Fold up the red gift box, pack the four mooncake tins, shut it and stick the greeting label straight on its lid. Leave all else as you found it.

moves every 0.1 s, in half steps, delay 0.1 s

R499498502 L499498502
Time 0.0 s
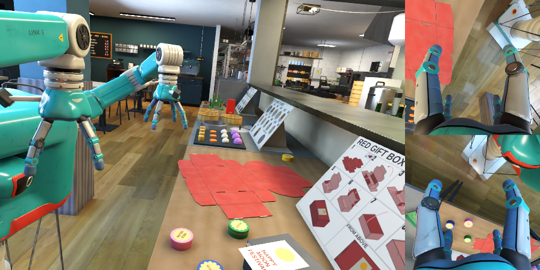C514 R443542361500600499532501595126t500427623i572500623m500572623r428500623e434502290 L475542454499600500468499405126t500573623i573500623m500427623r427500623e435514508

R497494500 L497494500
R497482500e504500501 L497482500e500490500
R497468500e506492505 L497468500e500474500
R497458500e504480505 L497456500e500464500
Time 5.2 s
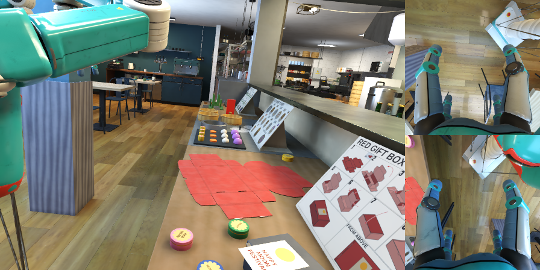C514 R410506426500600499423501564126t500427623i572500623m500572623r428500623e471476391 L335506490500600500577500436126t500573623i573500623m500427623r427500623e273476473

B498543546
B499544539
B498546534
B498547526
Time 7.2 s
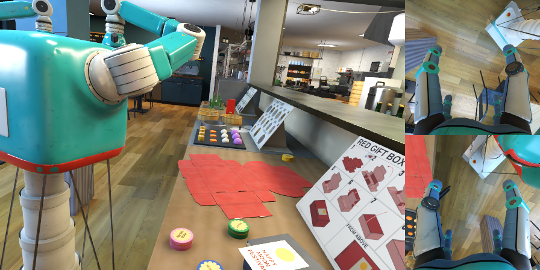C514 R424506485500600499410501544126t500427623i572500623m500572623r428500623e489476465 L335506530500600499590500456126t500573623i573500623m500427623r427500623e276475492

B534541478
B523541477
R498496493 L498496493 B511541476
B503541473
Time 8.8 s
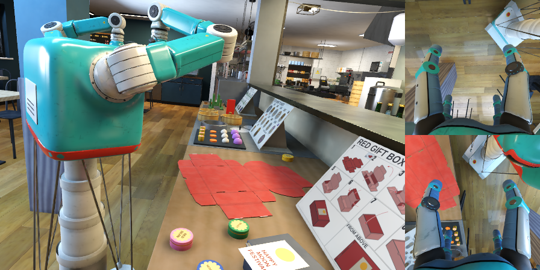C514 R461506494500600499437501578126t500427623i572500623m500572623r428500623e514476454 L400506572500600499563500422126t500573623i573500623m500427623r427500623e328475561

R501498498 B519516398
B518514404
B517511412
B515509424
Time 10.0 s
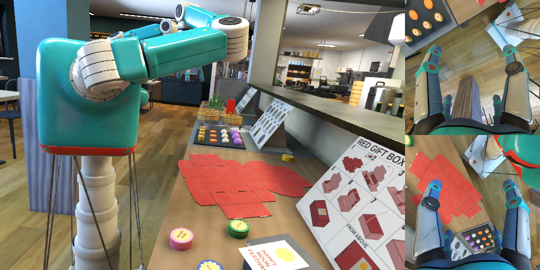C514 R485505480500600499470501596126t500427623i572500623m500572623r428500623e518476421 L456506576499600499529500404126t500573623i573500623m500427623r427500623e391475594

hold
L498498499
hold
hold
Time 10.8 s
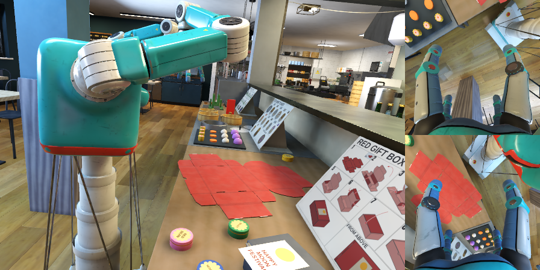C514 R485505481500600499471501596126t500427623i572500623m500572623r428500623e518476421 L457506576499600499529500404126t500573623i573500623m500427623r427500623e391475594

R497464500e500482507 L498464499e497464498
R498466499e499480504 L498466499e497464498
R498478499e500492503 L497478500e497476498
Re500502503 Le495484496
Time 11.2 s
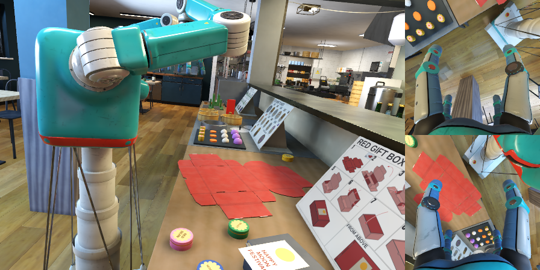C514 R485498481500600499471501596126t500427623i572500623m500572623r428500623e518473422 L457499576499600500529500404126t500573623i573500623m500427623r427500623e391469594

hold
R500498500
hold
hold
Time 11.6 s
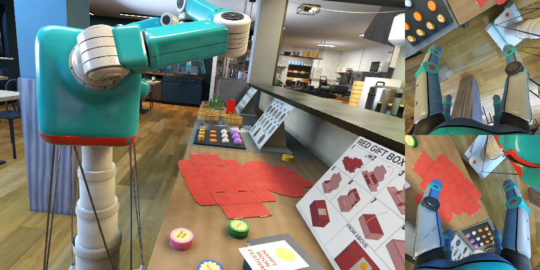C514 R485499481500600499471501596126t500427623i572500623m500572623r428500623e518473423 L457499576499600499529500404126t500573623i573500623m500427623r427500623e390467593

R502520494504494498500t500508500i492500500m500492500r508500500e507506488 L511512486500488500500t500492500i491500500m500509500r509500500
R504548488507486498500t500512500i488500500m500488500r512500500e516506465 L527526467500476500500t500488500i488500500m500512500r512500500
R509572482509478494500t500511500i489500500m500489500r511500500e520508453 L543538449500464500500t500489500i489500500m500511500r511500500
R511588478513474492500t500509499i490500499m500490499r510500499e523534455 L551550438501456498500t500491499i490500499m500510499r510500499
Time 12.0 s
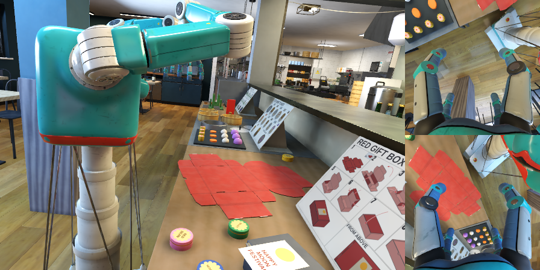C514 R486506479501600503464498593113t500437624i563500624m500563624r437500624e520474419 L461503571499600499540500408113t500564623i563500624m500437624r437500624e391461590

R511598478513472492500t500506500i490500500m500490500r510500500e525562459 L556558435501452498500t500494500i489500500m500511500r511500500
R513600480512472491500t500505500i489500500m500489500r511500500e523568460 L559558434500450497500t500495500i489500500m500511500r511500500e580446452
R514598478512472491500t500505500i488500500m500488500r512500500 L559556431500450497500t500495500i488500500m500512500r512500500e590476470
R510596480513472490500t500506500i489500500m500489500r511500500 L556556432498452499500t500494500i489500500m500511500r511500500e592492476
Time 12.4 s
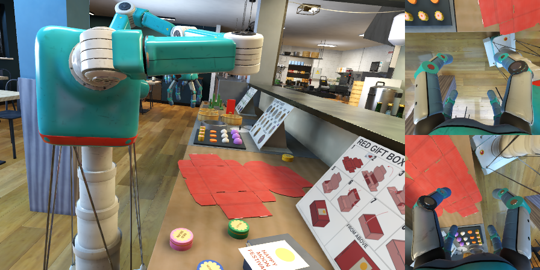C514 R489528475506599513445493583094t500444623i551500623m500552623r449500623e525485410 L474516557499600500571501429093t500556623i551500623m500449623r449500623e405443578

R507588480510474490500t500508500i489500500m500489500r511500500 L552552437498454499500t500492500i495500500m500505500r505500500e586502479
R507578480508476489500t500508500i488500500m500488500r512500500 L547544443500458497500t500491500i496500500m500504500r504500500e578522496
R508568483507480490500t500509500i488500500m500488500r512500500e501560466 L539538451500466497500t500491500e568546519
R507554488506484492500t500508500i488500500m500488500r512500500e499554472 L531532461498472499500t500497499i488500498m500512498r512500498e557562530
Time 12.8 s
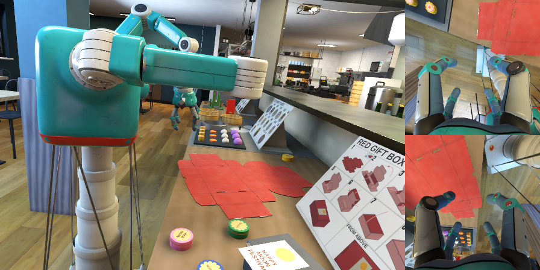C514 R491547471510597522429491570072t500453623i538500624m500538624r462500624e527498401 L485528544499600501590501456076t500546623i544500623m500456623r456500623e424444573

R504546491505488494500t500511500i487500500m500487500r513500500 L527526467498476499500t500499500i499500500m500502500r501500500e548574533
R504542491505488494500t500512500i488500500m500488500r512500500 L520522473500480497500t500492499i489500498m500511498r511500498e539580534
R503540490505488494500t500512500i494500500m500494500r506500500 L511510486500488497500t500498501i504500501m500496501r496500501e522554524
R500524493t500513500i495500500m500495500r505500500 L504500495t500499500
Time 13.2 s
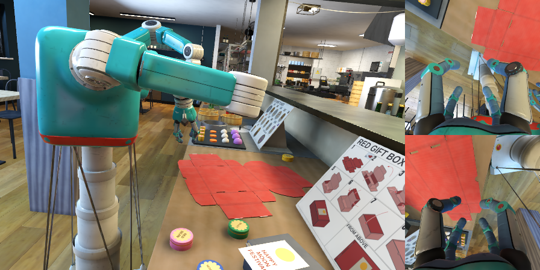C514 R493558469513595527422492562045t500466623i525500624m500525624r475500624e527508395 L490534538499600500596501472062t500540623i536500622m500464622r464500622e436459580

Rt500503499i493500498m500493498r507500498 L500496497498498499500i506500501r494500501
R498498499500500500500t500511495i481500491m500481491r519500491
Rt500503499i499500499m500499499r501500499 L497498500
Rt500509497i492500496m500492496r508500496
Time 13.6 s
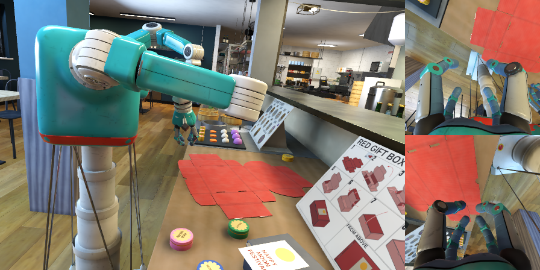C514 R493560469513595529421493561023t500477621i513500620m500513620r487500620e526510393 L491534537500600500597500474069t500541623i541500623m500459623r459500623e436462581

Rt500497502i510500504m500510504r490500504
R499496502t500499501i502500501m500502501r498500501
Rt500498502i508500503m500508503r492500503 L496496499
hold
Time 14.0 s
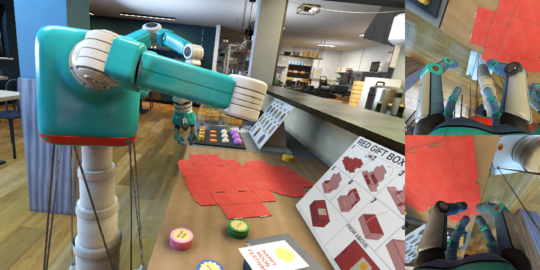C514 R493560469513595528421493561026t500478622i517500621m500517621r483500621e526510393 L490534537500600500596500474069t500541623i541500623m500459623r459500623e436462581

R498496499t500500501
Ri502500501m500502501r498500501 L498496499
hold
hold
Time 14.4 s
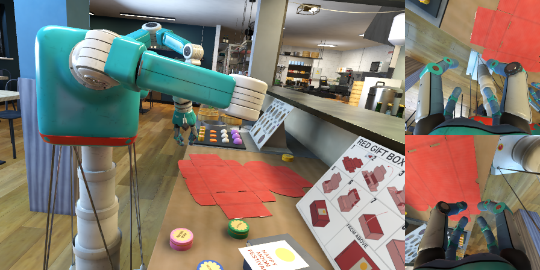C514 R493560469513595528421493561030t500478623i521500623m500521623r479500623e526510393 L490533537500600500596500474069t500541623i541500623m500459623r459500623e436461581

L499496502
L499494504501498498500
L498492509
L499490512502496497500
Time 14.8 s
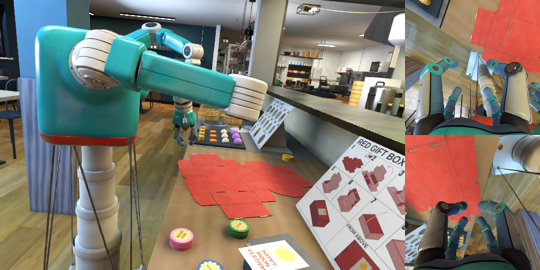C514 R493560469513595528421493561031t500478623i522500623m500522623r478500623e526510393 L490533538500600500597500474069t500541623i541500623m500459623r459500623e436461582

L500486517504492495500e487486498
L499484522505490496500e485480496
L499482524505490496500e481482498
L500480527504488495500e477484500
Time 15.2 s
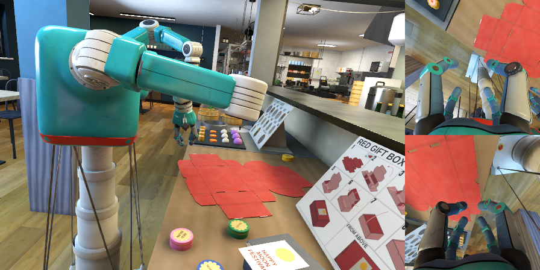C514 R493560469513595528421493561031t500478623i522500623m500522623r478500623e526510393 L490530542503600503598498480069t500541623i541500623m500459623r459500623e433459582

L497478530502486494500e474482501
L498474533503484492500e470480503
L495472536504482491500e469482502
L496470539504482491500e464484501
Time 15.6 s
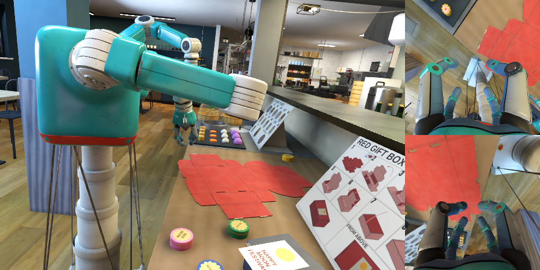C514 R493560469513595528421493561031t500478623i522500623m500522623r478500623e526509393 L490526549508600506599493491069t500541623i541500623m500459623r459500623e427455582

L493468540502480491500e462484501
L493468540500478490500e458486503
L492466541500478487500e456488505
L489466542498478486500e454492505
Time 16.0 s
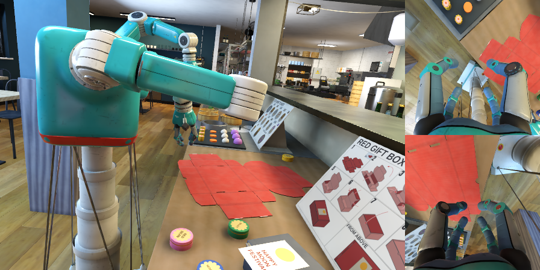C514 R493560469513595528421493561031t500478623i522500623m500522623r478500623e527510393 L490519558514599508599485507069t500541623i541500623m500459623r459500623e419451582

L487468540495478486500e452494504
L487470540492476487500e454500505
L489470539492476487500e454504508
L487472535491476486500e454508511
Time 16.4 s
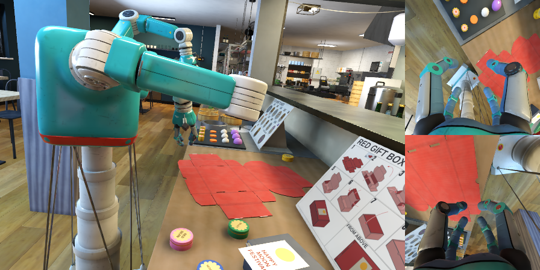C514 R493560469513595528421493561031t500478623i522500623m500522623r478500623e527510393 L487513567523597507594476525069t500541623i541500623m500459623r459500623e408450584

L486474532486476485500e454514511
L489478529485478484500e456518512
L490482523484478485500e462524514
L494486518481480486500e466526515
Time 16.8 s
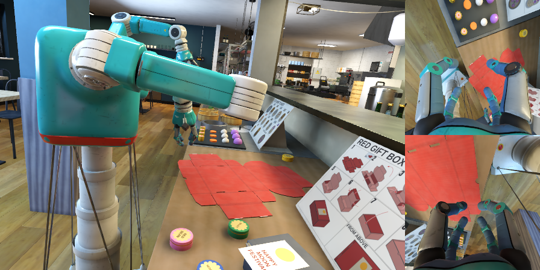C514 R493560469513595528421493561031t500478623i522500623m500522623r478500623e527510393 L485508574533594502584469544069t500541623i541500623m500459623r459500623e398453586

L496488515478482486500e470530517
L498490509478484486500e477534518
L502494501477486488500e481538518
L508496493476490489500e490538520
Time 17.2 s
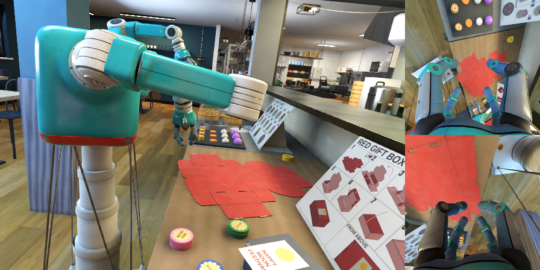C514 R493560469513595528421493561031t500478623i522500623m500522623r478500623e526510393 L485506576543590491574470560069t500541623i541500623m500459623r459500623e391460590

L512498487476492489500e497538520
L517500480474494491500e503540520
L520498473473496493500e511538518
L521498468475498494500e517534518
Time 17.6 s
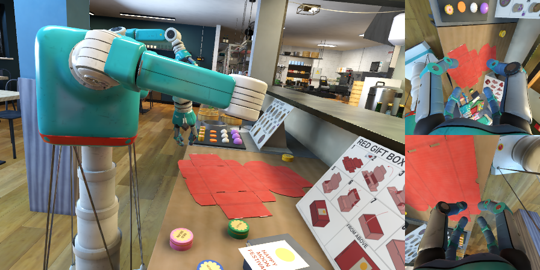C514 R493560469513595528421493561031t500478623i522500623m500522623r478500623e526510393 L489506573551583477569477569069t500541623i541500623m500459623r459500623e390469595

L525496459476502495500e525528516
L525498456477504498500e531526515
L526494452480504497500e536520512
L527494447480504500500e539520511
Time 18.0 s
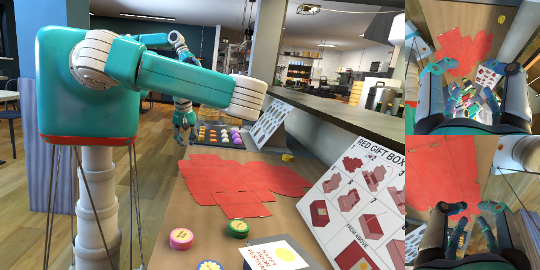C514 R493560469513595528421493561031t500478623i522500623m500522623r478500623e527510393 L495506563552576462569488571069t500541623i541500623m500459623r459500623e395476598

L526494442482506501500e543514509
L523496440483508502500e546506505
L521500436485508506500e550502503
L520508433486506512500e556502502
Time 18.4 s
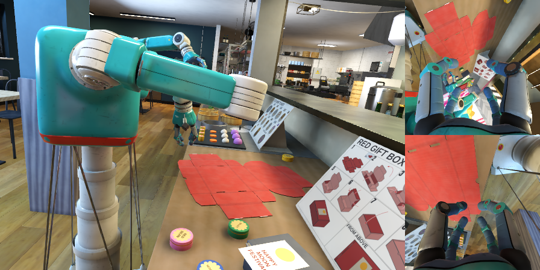C514 R493560469513595528421493561031t500478623i522500623m500522623r478500623e527510393 L500505550548571449573499568069t500541623i541500623m500459623r459500623e405479600

L519518427485504516500e561498498
L514528424487502520500e565496493
L509536424492500524500e564494491
L502540430495498526500e561492488
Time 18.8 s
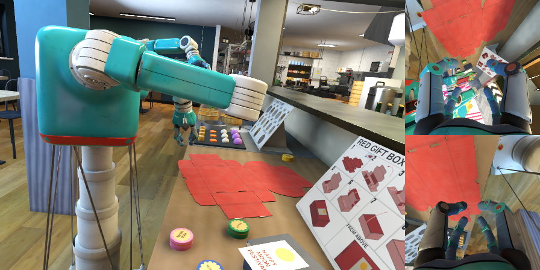C514 R493560469513595528421493561031t500478623i522500623m500522623r478500623e526510393 L504511533537572441573516566069t500541623i541500623m500459623r459500623e419478600

L499542434498496526500e563488482
L495544439498496526500e560488480
L492546444501494526500e553484479
L489544452505494524500e548484479
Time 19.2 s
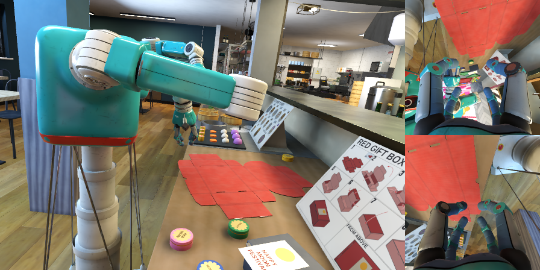C514 R493560469513595528421493561031t500478623i522500623m500522623r478500623e527510393 L503521519523577441567532567069t500541623i541500623m500459623r459500623e432476596

L485540459507496520500e545484476
L485536466508496519500e538484479
L486532472507494518500e538488476
L487528478508494516500e531486478
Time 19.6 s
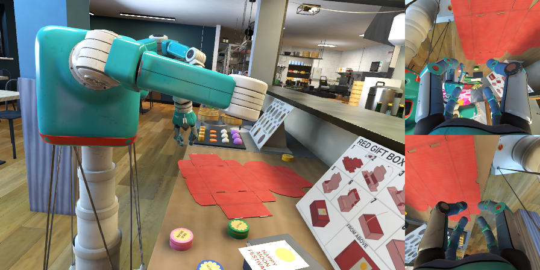C514 R493560469513595528421493561031t500478623i522500623m500522623r478500623e527510393 L500531511512583446558538572069t500541623i541500623m500459623r459500623e442472591

L486524482508496513500e527488480
L488520486507496510500e520486483
L490518490507496508500e516486485
L490514493505496506500
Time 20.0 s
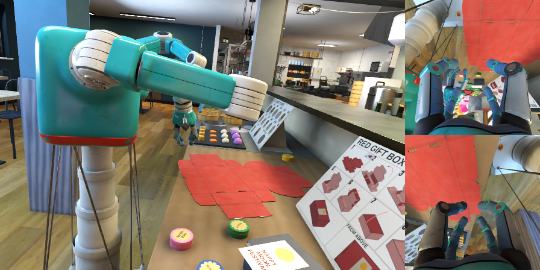C514 R493560469513595528421493561031t500478623i522500623m500522623r478500623e527510393 L498537507506587451552539576069t500541623i541500623m500459623r459500623e448469587

L494508495505498504500
L495504496503498502500
hold
hold
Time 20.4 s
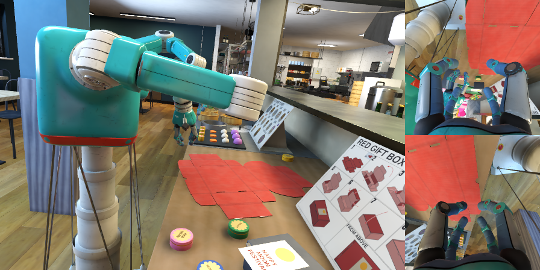C514 R493560469513595528421493561031t500478623i522500623m500522623r478500623e527510393 L497539506504589454549538578069t500541623i541500623m500459623r459500623e451468585

hold
R501518496502494497500 L514514491506500499500
R502542491505488494500 L532532481512500501500
R505564486506484492500 L550550470519502502500
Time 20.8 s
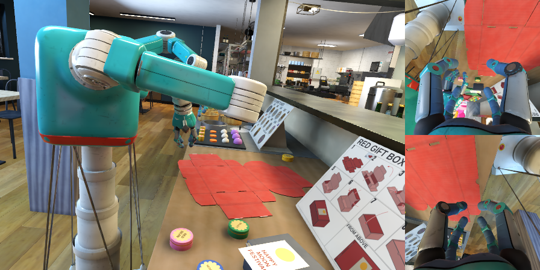C514 R493563468514594530419493558031t500478623i522500623m500522623r478500623e526511392 L499541505504590457549536579069t500541623i541500623m500459623r459500623e453468583

R506576485506484492500 L563560465523502502500
R504572488505488494500 L566566462524500501500
R500560493502492494500 L567566460524500501500
R498554496 L566566462524500501500
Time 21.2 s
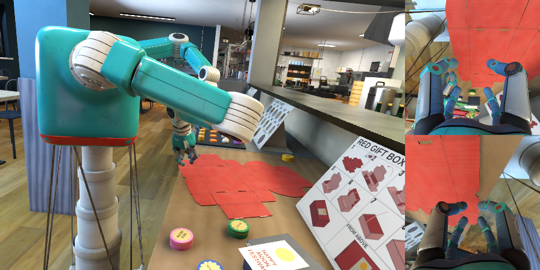C514 R495579466515592535413496549031t500478623i522500623m500522623r478500623e524520386 L513556498502596473549523584069t500541623i541500623m500459623r459500623e470472568

R496552499 L567568463524500501500
R494548498 L567566460524500501500
R495542496 L565566463523500500500
R497524498 L553566469520500500500
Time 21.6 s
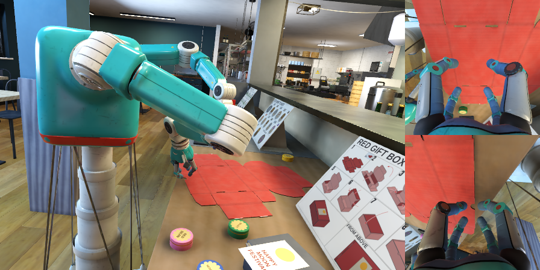C514 R494591466516592535413496549031t500478623i522500623m500522623r478500623e521527385 L528571489500600491550508586069t500541623i541500623m500459623r459500623e483482546

L540566477516500499500
L524564488
L509560494503500500500
L503554500501500498500
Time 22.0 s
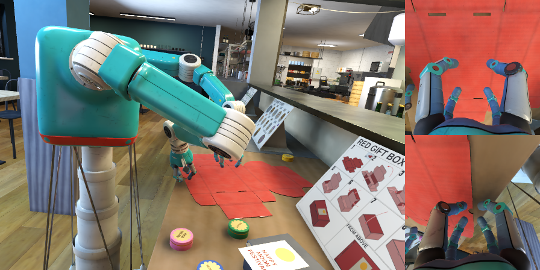C514 R494593466516592535413496549031t500478623i522500623m500522623r478500623e520529385 L535587485499600500550501587069t500541623i541500623m500459623r459500623e487497529

L500548500
L498526499
L498506499
hold
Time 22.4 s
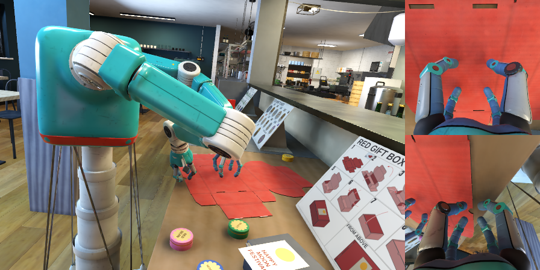C514 R494593466516592535413496549031t500478623i522500623m500522623r478500623e520529385 L535595485500600500550500587069t500541623i541500623m500459623r459500623e487505526

hold
L500500500
L500506500
L497510500
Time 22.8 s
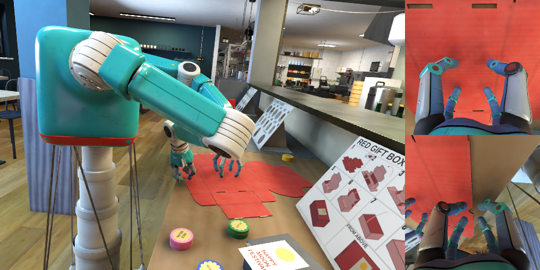C514 R494593466516592535413496549031t500478623i522500623m500522623r478500623e520529385 L535596485500600500550500587069t500541623i541500623m500459623r459500623e487505526

L497510500
L498510499
L498512499
L498518499m500499500
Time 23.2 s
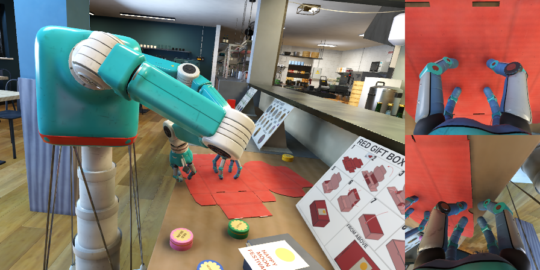C514 R494593466516592535413497549031t500478623i522500623m500522623r478500623e520529385 L535598485500600500550500587069t500541623i541500623m500459623r459500623e487507525

L498522499
L496526499
L491528498m500499501
L491530498
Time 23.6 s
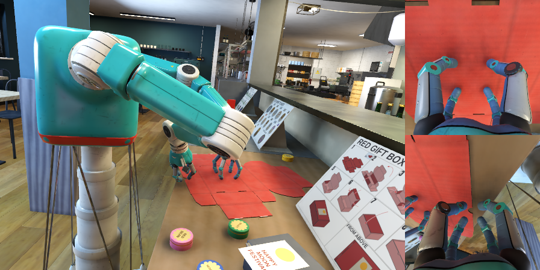C514 R494593466516592535413497549031t500478623i522500623m500522623r478500623e520529385 L535598485500600499550501587069t500541623i543500622m500459622r459500623e487508525

Li499500502m500499502r498500501
hold
hold
R507508500 L491532498m500498502
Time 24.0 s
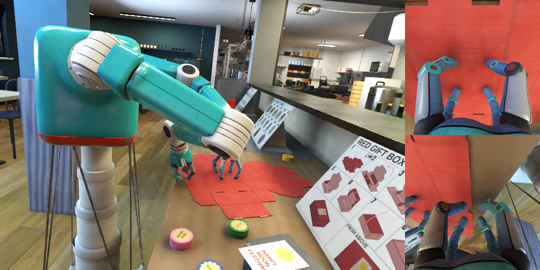C514 R494593466516592535413497549031t500478623i522500623m500522623r478500623e520529385 L535598485500600499550501587069t500541623i543500622m500459622r459500623e487508525

R513518502
R516518505 Li498500503m500498503r497500501
R516512505
R519506504
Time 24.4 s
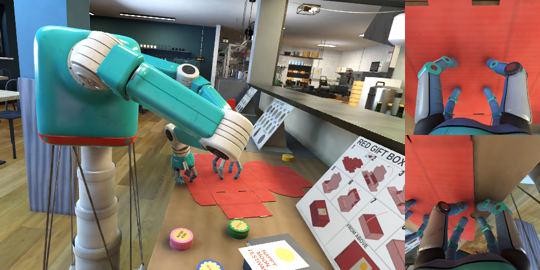C514 R496596466516592535413496549031t500478623i520500622m500522623r478500623e520530384 L535598485500600499550501587069t500541623i542500622m500459622r459500623e487508525

R524504505i503500502 Lr497500501
R518502503i505500502
R516504502501500498500 Lm500497502
Ri503500502
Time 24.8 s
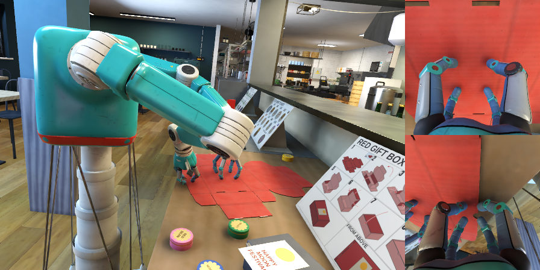C514 R498596467515592535413495548030t500478623i521500622m500522623r478500623e520529384 L535598485499600499550501587069t500541623i542500623m500459623r458500623e487508525

hold
R516504499499502494500i503500503 Li498500502
R516496499502502487500
R517488500504502478500 Lm500496502
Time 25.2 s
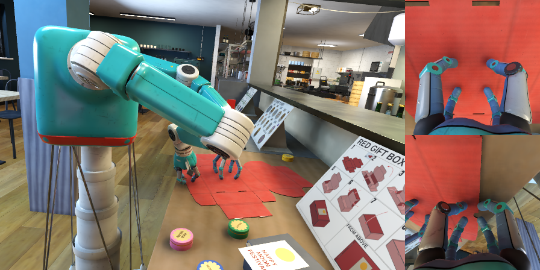C514 R498595467516592536413496549030t500478623i522500623m500522623r478500623e520530384 L535598485499600499550501587069t500541623i542500623m500459623r458500623e487508525

R517486498503504475500
R512484497504504478500i498500500
R513480500503502482500i494500499
R514474501502502487500i491500498
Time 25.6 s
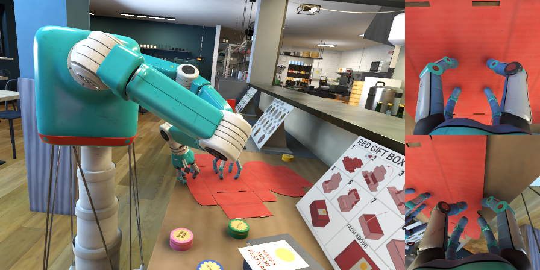C514 R499592467530587538414507551030t500478623i530500626m500522623r478500623e519532385 L535598485499600499549501587069t500541623i541500623m500459623r458500623e487508525

R520470503i489500497
R526468505i486500495 Lm500495502
R526470505i491500496 Lr499500500
R524470505500498503500i499500499 Li499500502
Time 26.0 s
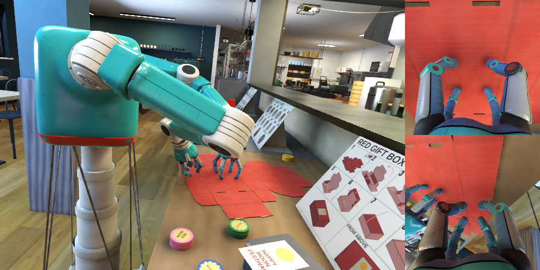C514 R502586468534586538415511552030t500478623i521500623m500522623r478500623e521529386 L535598485499600499549501587069t500541623i541500623m500459623r458500623e487508525

R534472505502498507500
R548476503505498506500
R556484499502498507500
R559492494500498507500
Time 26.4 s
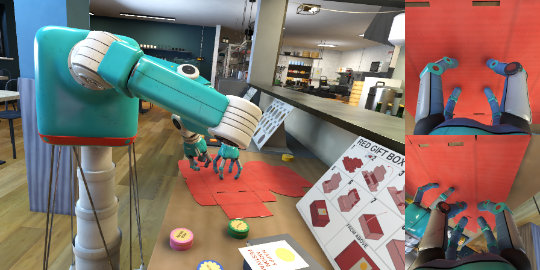C514 R510581469530586541414506550030t500478623i521500623m500522623r478500623e523522382 L535598485499600499549501587069t500541623i541500623m500459623r458500623e487508525

R560502490500498507500 Li500500502m500494502
R560510487498500509500i501500500 Lr500500501
R556514489498500509500
R546514492
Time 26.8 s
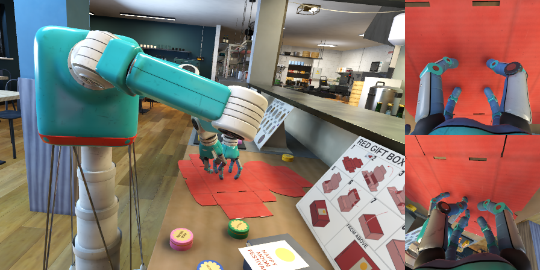C514 R523582466524588540413501550030t500478623i521500623m500522623r478500623e524517377 L535598485499600499549501587069t500541623i541500623m500459623r458500623e487508525

R528508493 Lm500494501
R510502497499500502500 Lr501500500
Lm500493501
hold
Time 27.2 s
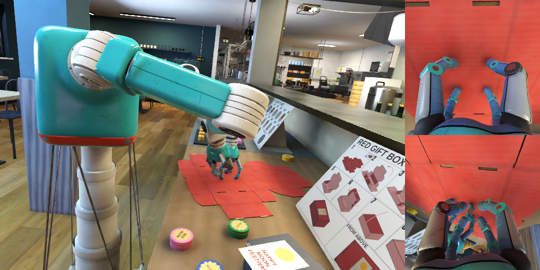C514 R527584465523589540413500550030t500478623i522500623m500522623r478500623e524515375 L535598485499600499549501587069t500541623i541500623m500459623r458500623e487508525

R502500501
hold
R490494503499498502500
R471480509498498503500 Li501500501
R449466515495500506500
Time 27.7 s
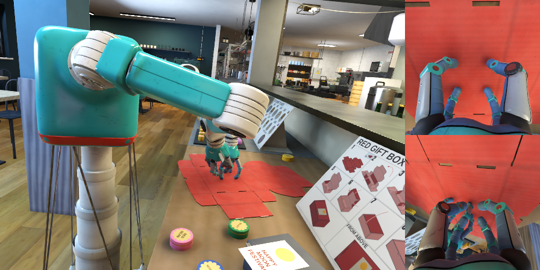C514 R525583466522589539413500549030t500478623i522500623m500522623r478500623e524515376 L535598485499600500549501587069t500541623i541500623m500459623r458500623e487508525

R430458518494500508500e509482534
R418466514494500508500e508488536 Li501500502m500492502
R410488500495500506500 Lr502500500
R414512491
